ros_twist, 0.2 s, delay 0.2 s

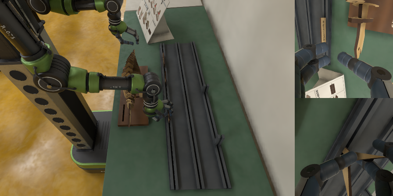R 484 -190 35, 46 15 -87, 67 58 46, 9, tips 0 11 134, 12 52 147, -12 21 151. L 319 201 167, 50 1 -87, -87 -1 -50, 13, tips 0 -1 140, 12 -32 147, -12 -29 147. Base. Camera 451 -653 810, -6 59 -80, 100 0 -7

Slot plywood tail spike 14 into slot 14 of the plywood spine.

right_twist: {linear: {x: -0.036, y: -0.008, z: 0.123}, angular: {x: 0.00, y: 0.01, z: 0.34}}
right_gripper: {position: 0.000}
right_thumb: {thumb_x: 0.000, thumb_y: 0.000, thumb_z: 0.000}
right_index: {index_x: 0.000, index_y: 0.000, index_z: 0.000}
right_middle: {middle_x: 0.000, middle_y: 0.000, middle_z: 0.000}
left_twist: {linear: {x: 0.000, y: 0.000, z: 0.000}, angular: {x: 0.00, y: 0.00, z: 0.00}}
left_gripper: {position: 0.013}
left_thumb: {thumb_x: 0.000, thumb_y: 0.000, thumb_z: 0.000}
left_index: {index_x: 0.000, index_y: 0.000, index_z: 0.000}
left_middle: {middle_x: 0.000, middle_y: 0.000, middle_z: 0.000}
cmd_vel: {linear: {x: 0.000, y: 0.000}, angular: {z: 0.00}}
